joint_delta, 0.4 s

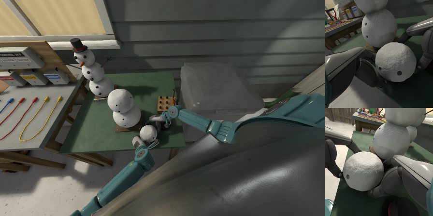R joints 10 27 -25 84 63 -46 -16, 408 -151 34, -20 41 -89, 90 44 0, 66, tips 14 7 124, 21 91 125, 4 86 125. L joints 23 4 -79 81 -26 -71 122, 369 -73 33, 20 -40 -90, -90 -44 0, 57, tips 14 -13 125, 21 -87 126, 4 -82 125. Torso joints 355. Base. Head -33 54. Camera 114 -40 701, 49 -32 -81, -55 -84 0

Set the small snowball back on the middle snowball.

R489535519624456442617485t502508500i500493501m500500500 L520524510626540415437483t502494500i500508500m500502500 B500500500 E501500
